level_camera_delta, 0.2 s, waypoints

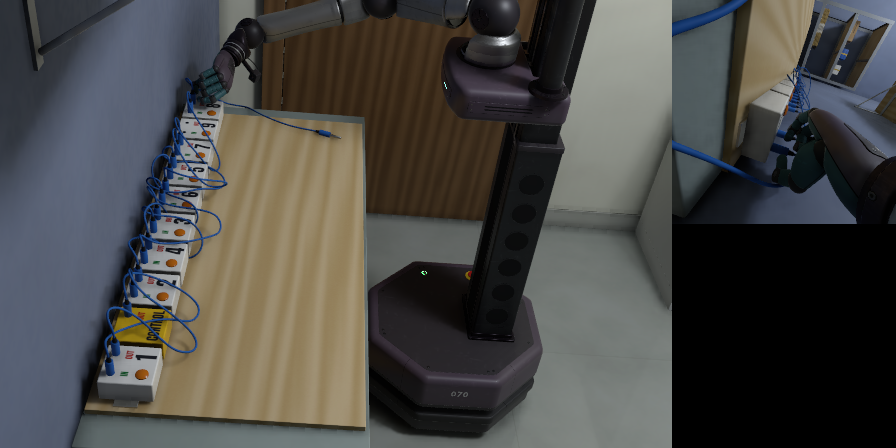R -273 1034 1804, -84 40 -38, 40 -4 -92, 12, tips 16 28 107, 17 66 108, 6 44 69, -10 41 61, -21 40 55. Base. Camera 1111, 5 61 79, 100 -7 0

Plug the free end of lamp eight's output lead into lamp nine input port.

R543479508505507488499t501501500i500499500m500499504r500500503l500500502 B500500500
